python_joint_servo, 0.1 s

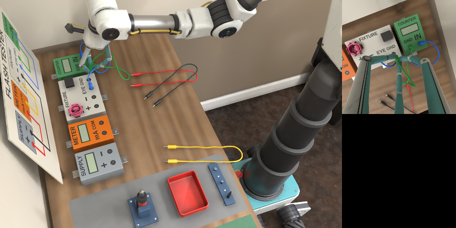R joints 21 17 -4 86 8 -93 141, 601 -415 96, 22 -15 -96, -75 -66 -7, 7, tips 0 -17 199, 3 4 198, -6 5 199. Torso joints 526. Base. Camera 617 388 981, -21 -51 -84, -95 31 5
arm.servo_j([0.369, 0.293, -0.078, 1.493, 0.145, -1.621, 2.459])
arm.gripper.move(0.007)
arm.move_thumb(0.000, -0.017, 0.199)
arm.move_index(0.003, 0.004, 0.198)
arm.move_middle(-0.006, 0.005, 0.199)
torso.move(0.526)
base.move(0.000, 0.000, 0.000)

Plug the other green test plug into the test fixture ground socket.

arm.servo_j([0.533, 0.311, -0.209, 1.293, 0.183, -1.741, 2.308])
arm.gripper.move(0.000)
arm.move_thumb(0.000, -0.009, 0.197)
arm.move_index(-0.002, -0.002, 0.196)
arm.move_middle(0.001, -0.001, 0.196)
